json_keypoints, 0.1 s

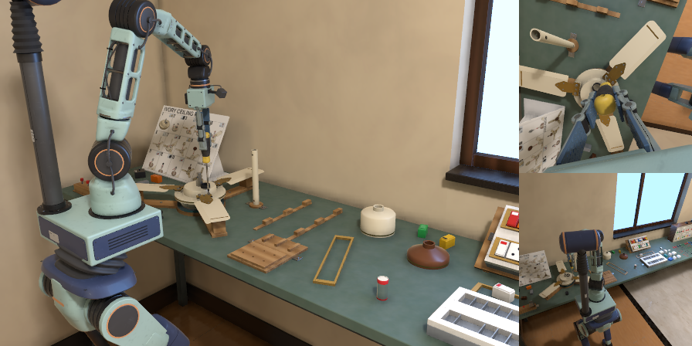R 431 85 258, 2 -1 -100, -88 -47 -1, 31. Base. Camera -651 -1167 689, 69 65 -31, 67 -74 -3
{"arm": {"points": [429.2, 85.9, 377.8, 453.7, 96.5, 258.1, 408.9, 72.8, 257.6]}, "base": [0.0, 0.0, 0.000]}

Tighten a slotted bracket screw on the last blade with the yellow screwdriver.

{"arm": {"points": [430.6, 87.9, 376.8, 453.2, 84.2, 257.1, 411.4, 84.6, 256.6]}}
